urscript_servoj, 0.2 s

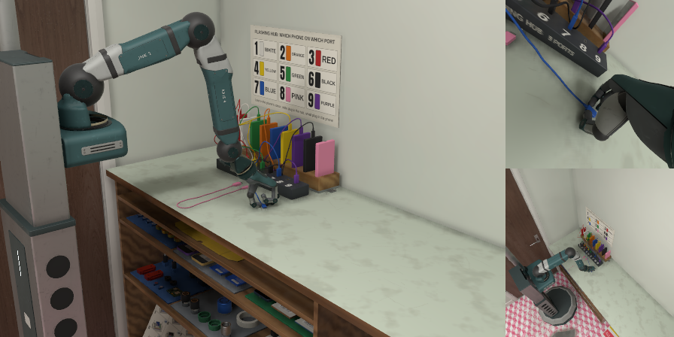R joints 17 62 110 -29 0, 554 -136 -4, -1 0 -100, 96 -30 -1, 3, tips 17 34 106, 18 60 107, 6 43 74. Torso joints 741. Base. Camera -550 -1573 732, 56 76 -32, 80 -60 -1
servoj([0.2989, 1.0818, 1.9268, -0.5016, 0.0018])
rq_move(248)
set_thumb([0.017, 0.034, 0.106])
set_index([0.018, 0.060, 0.107])
set_middle([0.006, 0.043, 0.074])
set_torso([0.741])
set_base([0.000, 0.000, 0.0000])

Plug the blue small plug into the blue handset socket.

servoj([0.2992, 1.0848, 1.9265, -0.4949, -0.0010])
rq_move(255)
set_thumb([0.018, 0.036, 0.105])
set_index([0.019, 0.057, 0.106])
set_middle([0.006, 0.043, 0.071])
set_base([0.000, 0.000, -0.0001])
